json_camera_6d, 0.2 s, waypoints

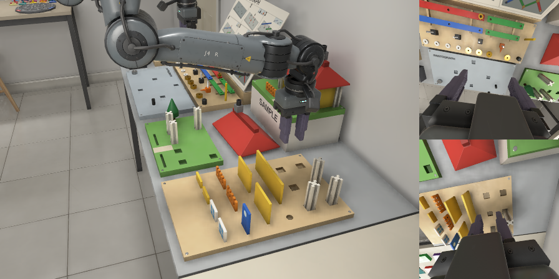R 204 -10 890, 0 83 56, 95 -17 25, 31. L -77 -349 1275, 1 83 55, 30 53 -80, 94. Base. Camera 611, -1 -83 -55
{"right": {"position": [0.204, -0.010, 0.890], "rotation": [-0.304, -0.528, 0.792, 0.953, -0.173, 0.251], "gripper": 0.031}, "left": {"position": [-0.077, -0.349, 1.275], "rotation": [0.954, -0.173, 0.243, 0.298, 0.527, -0.796], "gripper": 0.094}, "base": [0.000, 0.000, 0.000]}

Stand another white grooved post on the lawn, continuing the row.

{"right": {"position": [0.246, 0.009, 0.878], "rotation": [-0.303, -0.525, 0.795, 0.953, -0.175, 0.248], "gripper": 0.031}, "left": {"position": [-0.077, -0.349, 1.275], "rotation": [0.954, -0.172, 0.244, 0.298, 0.526, -0.796], "gripper": 0.094}, "base": [0.000, 0.000, 0.000]}
